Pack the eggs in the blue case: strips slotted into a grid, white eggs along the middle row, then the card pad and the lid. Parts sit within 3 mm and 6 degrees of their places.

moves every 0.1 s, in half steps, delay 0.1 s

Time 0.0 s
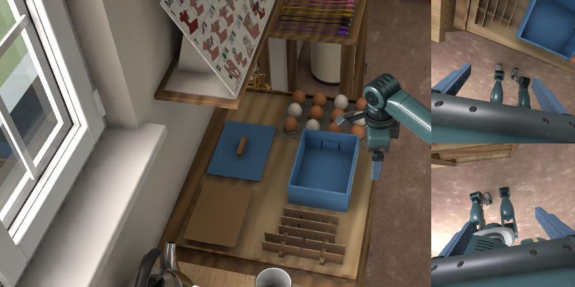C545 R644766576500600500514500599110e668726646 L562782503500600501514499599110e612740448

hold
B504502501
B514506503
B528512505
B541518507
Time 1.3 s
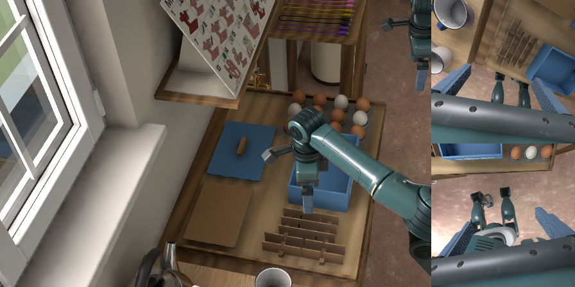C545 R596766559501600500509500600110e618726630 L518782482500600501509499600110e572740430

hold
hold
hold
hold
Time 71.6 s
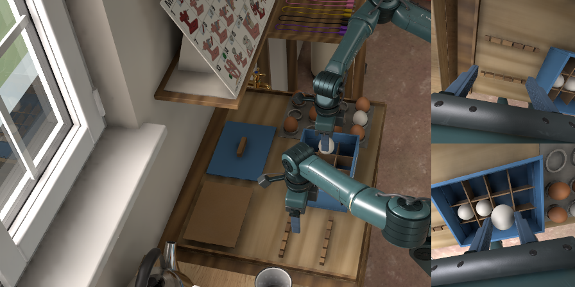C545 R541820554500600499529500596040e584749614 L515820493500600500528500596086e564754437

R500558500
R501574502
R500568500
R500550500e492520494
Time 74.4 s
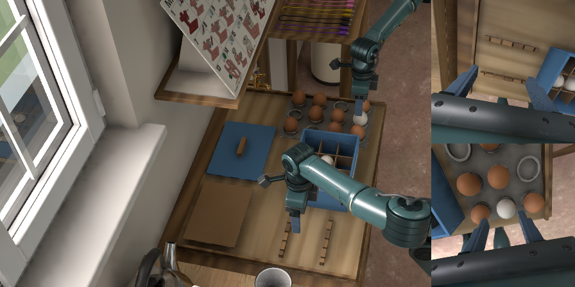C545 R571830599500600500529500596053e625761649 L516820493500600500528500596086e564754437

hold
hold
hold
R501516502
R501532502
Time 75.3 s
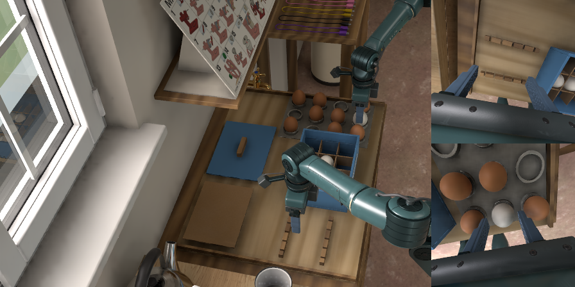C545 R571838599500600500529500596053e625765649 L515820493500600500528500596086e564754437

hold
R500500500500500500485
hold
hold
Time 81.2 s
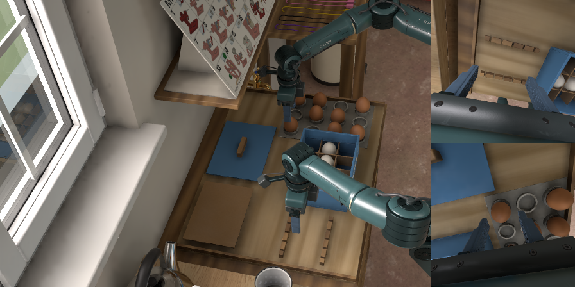C545 R518832599500600500529500596053e588762624 L515820493500600500528500596086e564754437

R502524491
R501534498
R500534500
R500526500
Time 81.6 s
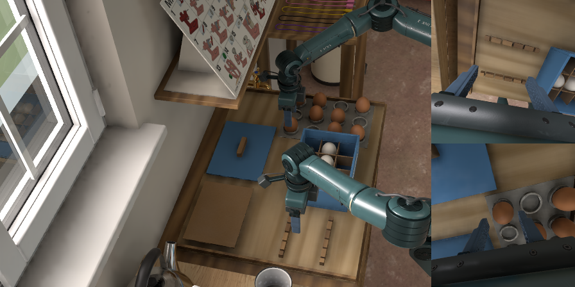C545 R518837598500600500529500596053e587765624 L515820493500600500528500596086e564754437

R500514500
hold
hold
R500500500500500500484
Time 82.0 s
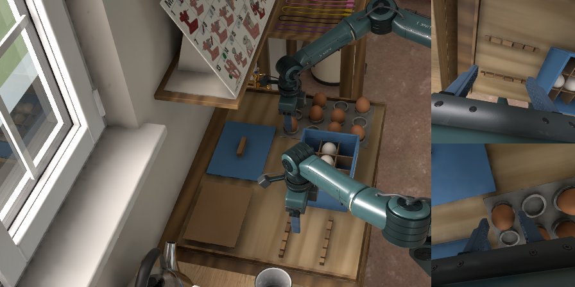C545 R518840598500600500529500596053e587766624 L515820493500600500528500596086e564754437

hold
hold
hold
R500498500
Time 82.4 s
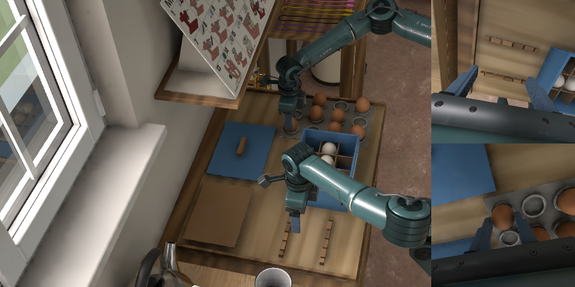C545 R518840598500600500529500596040e587766624 L515820493500600500528500596086e564754437

R500486500
R500468500
R500440500
R499418498
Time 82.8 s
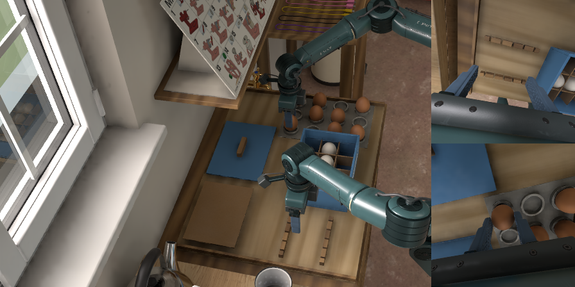C545 R518835598500600500529500596040e587763624 L515820493500600500528500596086e564754437

R499410482
R501420460
R501454431
R502486408e477484463
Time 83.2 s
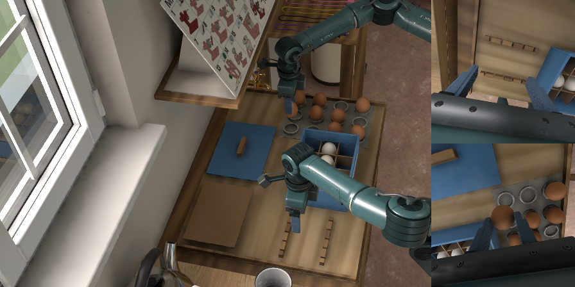C545 R519818593500600500529500596040e587756622 L516820493500600500528500596086e564754437

R502504393e472488454
R503504395e471492450
R503502395e470496446
R503502395498500501500e471496444
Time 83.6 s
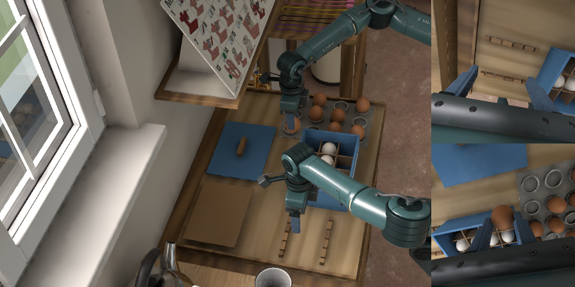C545 R519818571501600500529499596040e580754611 L515821493500600500528500596086e564754437

R503502395
R501502396
R502502398
R504502405
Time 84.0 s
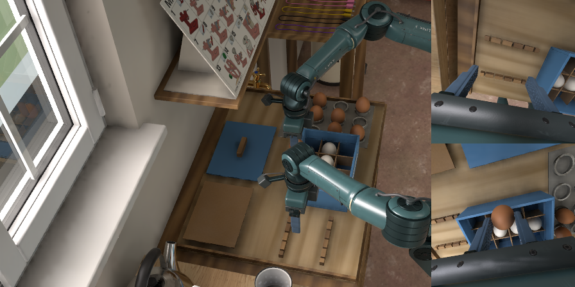C545 R520818548501600500529500596040e574755597 L515820493500600500528500596086e564754437

R504502426
R501500454
R500500479
hold
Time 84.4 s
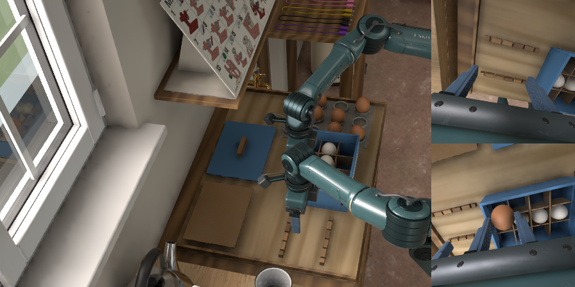C545 R521819535501600500529500596040e572755589 L515820493500600500528500596086e564754437

hold
hold
hold
R500516500
R502536499
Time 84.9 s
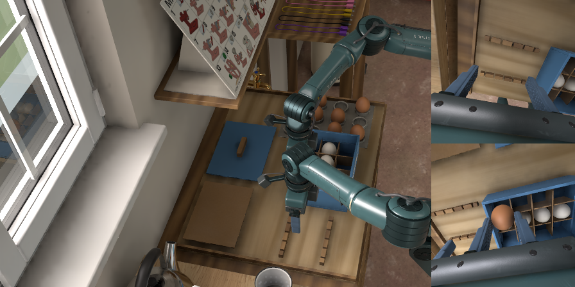C545 R521820535501600500529500596040e572756589 L516820493500600500528500596086e564754437

R503564497
R503578497
R503568495
R499544496498500501500
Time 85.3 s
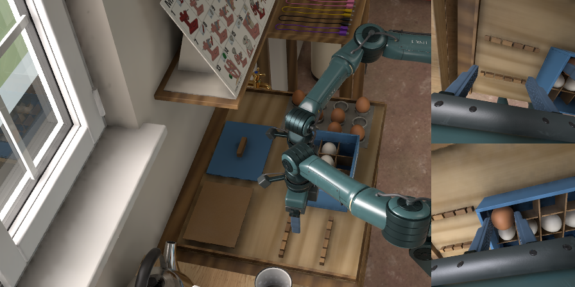C545 R521833534501600500529500596040e571761588 L515820493500600500528500596086e564754437

R499522498
hold
R500500500
hold
R500500500500500500503
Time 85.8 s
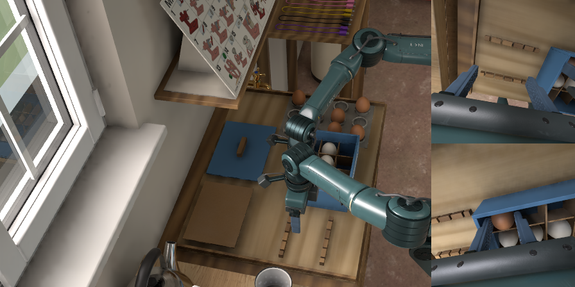C545 R521837533501600499529501596040e571765588 L516820493500600500528500596086e564754437

hold
R500498500
R500488500e501484498
R501472502e502478501
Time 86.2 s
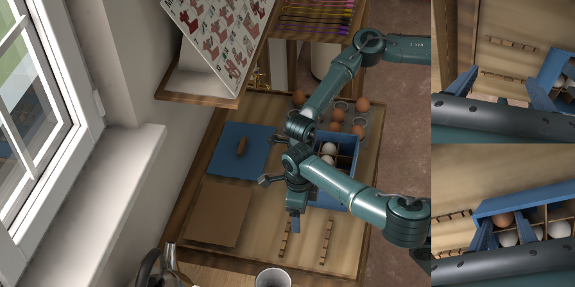C545 R521836534501600499529501596043e571764588 L515820493500600500528500596086e564754437

R501446504
R502432514
R504452551
R507482588502500499510
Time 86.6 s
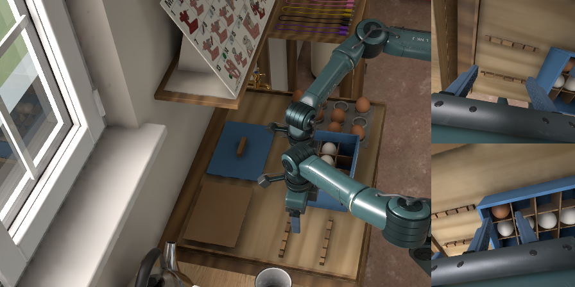C545 R522825538500600499529501596043e573758593 L516820493500600500528500596086e564754437

R507498610
R509500610
R509502612
R509502612e540494572
